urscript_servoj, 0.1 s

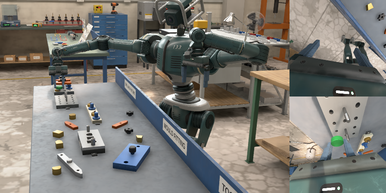R joints 101 71 -118 51 -47 77 -91, 481 -557 114, 22 42 -88, -89 46 -1, 36. L joints 148 77 -123 117 -69 105 -140, 339 358 285, 0 0 -100, 0 -100 0, 110. Torso joints 445. Base. Camera 1603 1337 666, -67 -69 -27, -72 69 2
servoj([1.7543, 1.2357, -2.0563, 0.8928, -0.8191, 1.3407, -1.5877]) # right
rq_move(171) # right
servoj([2.5774, 1.3451, -2.1519, 2.0477, -1.2003, 1.8361, -2.4503]) # left
rq_move(0) # left
set_torso([0.445])
set_base([0.000, 0.000, 0.0000])

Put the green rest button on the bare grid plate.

servoj([1.6301, 1.2019, -2.0400, 0.8249, -0.7517, 1.2806, -1.6615]) # right
rq_move(194) # right
set_base([0.000, 0.000, -0.0001])
